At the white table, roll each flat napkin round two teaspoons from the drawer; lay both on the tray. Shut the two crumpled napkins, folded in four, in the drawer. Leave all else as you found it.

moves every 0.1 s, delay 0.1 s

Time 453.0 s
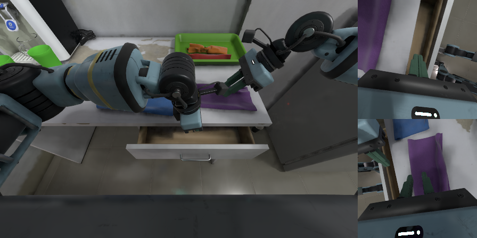C557 R539575328443582504505499600024e626533272 L518592299531595500500500400000e424547295 E500557

L500502500
hold
hold
L500502500
L500505500
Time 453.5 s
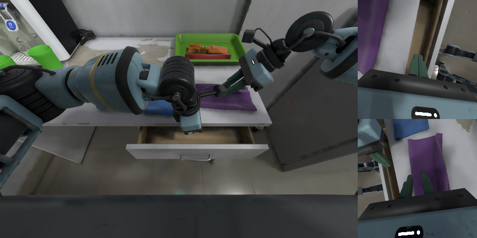C557 R539575328443582504505499600024e626533272 L518593299531595500500500400000e424547295 E500557

L500508500
L499511499
L499515499
L500517499
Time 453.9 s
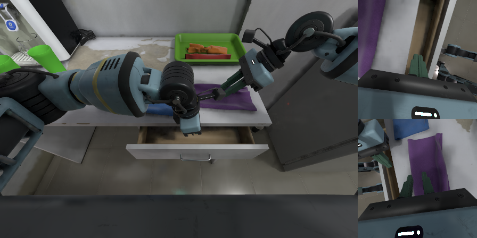C557 R539575328443582504505499600024e626533272 L518597299531595500500500400000e424550295 E500557

L500517496
L500515492499500500500
L500509487498500500500
L500504482496500500500
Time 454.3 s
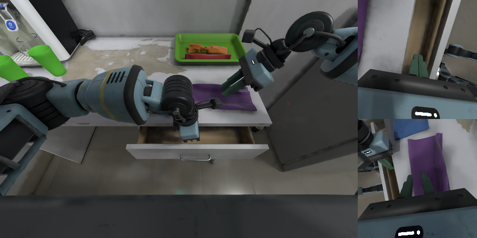C557 R539575328443582504505499600024e626533272 L518604297531595499500499400000e424554294 E500557

L500501480494500500500
L500501480493500500500
L500501480493500500500
L500501481493500500500
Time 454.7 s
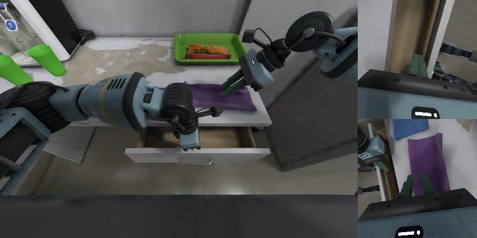C557 R539575328443582504505499600024e626533272 L518604288531595491500490400000e424556293 E500557

L500501481492500500500
L500502481492500500500
L500502480493500500500
L501502478494500500500e501503499
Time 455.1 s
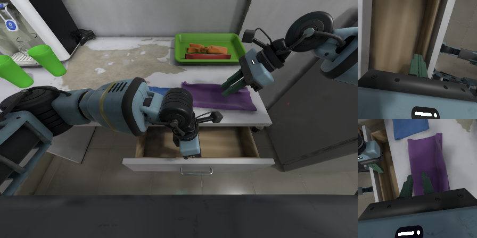C557 R539575328443582504505499600024e626533272 L518605280531593480501479402000e424559292 E500557

L501501477494500500500
L500501476494500500500
L500501477493500500500
L501501477493500500500
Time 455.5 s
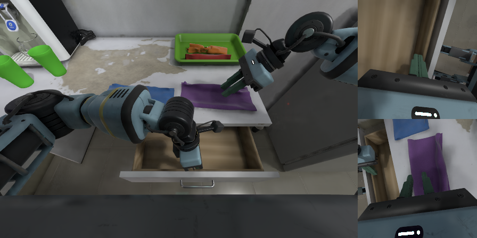C557 R539575328443582504505499600024e626533272 L518605270531591472501470405000e424561292 E500557

L501501477494500500500
L501501477494500500500
L501501477494500500500
L501501477494500499500
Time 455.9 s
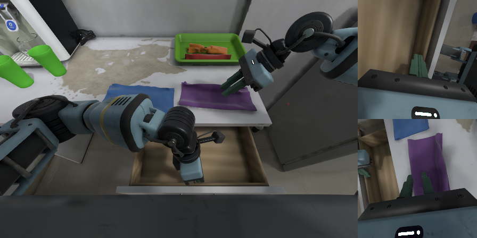C557 R539575328443582504505499600024e626534272 L518606260531588463501461408000e425565291 E500557

L501501478494500499500
L501501480494500500500
L500500482495500500500
L500500485496500500500
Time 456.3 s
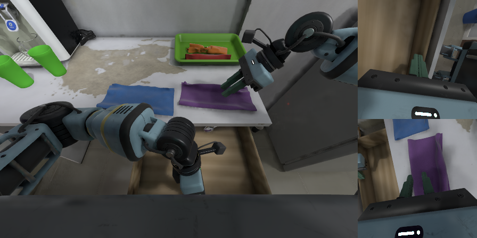C557 R539575328443582504505499600024e626533272 L518606251531584456501453412000e426569289 E500557

L501500489
L501500493498500500500
hold
hold
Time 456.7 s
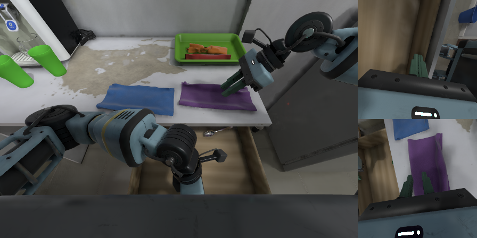C557 R539575328443582504505499600024e626533272 L518606247531583453501450413000e426570289 E500557

hold
R500500501500499500510 L500497503
R500500501500497499500 L500493506
R500500502500495499500 L501488510
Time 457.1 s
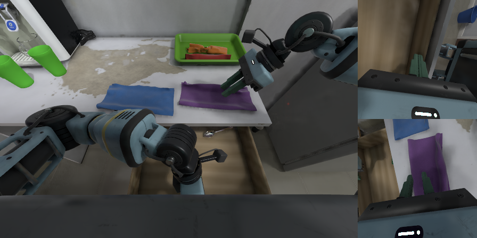C557 R539575328443582503504499600033e625534272 L518605248531582453501450413000e426569289 E500557

R500499503501493499500 L501484514501500500534
R500500504501492498500 L502482518502498500500
R500500505501490498500 L503481520503495499500e497483506
R500499506501489498500 L504481521505492499500
